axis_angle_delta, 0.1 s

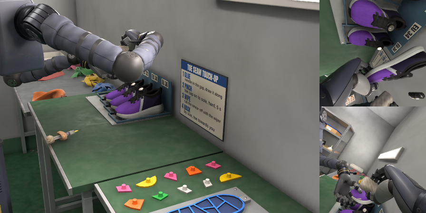R 478 -149 1199, 11 70 -71, 24 67 70, 32, tips 14 21 125, 20 68 126, 4 68 125, -13 67 122, -28 63 110. L 489 -94 1113, 43 -83 36, -9 36 93, 17, tips 14 -30 124, 21 -63 125, 4 -62 124, -13 -59 121, -28 -62 109. Base. Camera -531 -1351 1504, 67 66 -34, 70 -71 0

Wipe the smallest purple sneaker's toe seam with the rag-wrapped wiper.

right position: 0.0 0.0 0.0; gripper: 1.7; thumb: 0.0 3.0 -0.9; index: 0.0 -1.7 -0.5; middle: 0.0 -0.9 -0.3; ring: 0.0 -0.6 -0.1; little: 0.0 0.0 0.0
left position: 0.0 0.0 0.0; rotation: 0.32 -0.95 0.01 0.2; gripper: 0.2; thumb: 0.0 -2.6 -1.0; index: 0.0 1.6 -0.6; middle: 0.1 1.2 -0.6; ring: 0.0 0.2 0.0; little: 0.0 -0.1 0.0
base: 0.0 0.0 0.0
